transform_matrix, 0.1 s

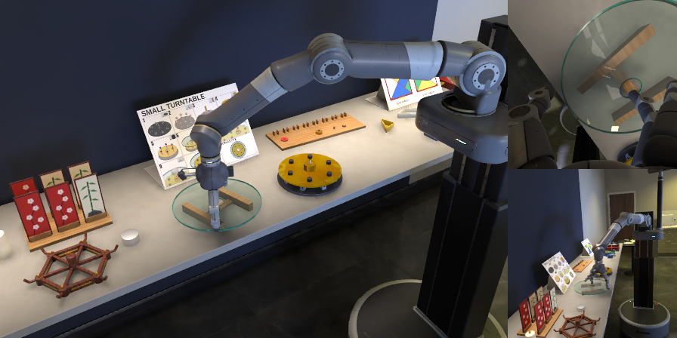R 689 -339 74, -1 -3 -100, -39 -92 3, 135, tips 0 -80 176, 30 124 157, 0 78 178, -30 122 159. Base. Camera 1101 822 972, -36 -77 -53, -89 45 -4
matrix: 0.919 -0.394 -0.013 0.689 -0.394 -0.919 -0.028 -0.339 -0.001 0.030 -1.000 0.074; gripper: 0.135; thumb: 0.000 -0.080 0.176; index: 0.030 0.124 0.157; middle: 0.000 0.078 0.178; ring: -0.030 0.122 0.159
base: 0.000 0.000 0.000

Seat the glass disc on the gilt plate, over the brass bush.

matrix: 0.919 -0.394 -0.012 0.689 -0.394 -0.919 -0.028 -0.340 0.000 0.030 -1.000 0.069; thumb: 0.000 -0.081 0.176; index: 0.030 0.124 0.158; ring: -0.030 0.125 0.157
base: 0.000 0.000 0.001
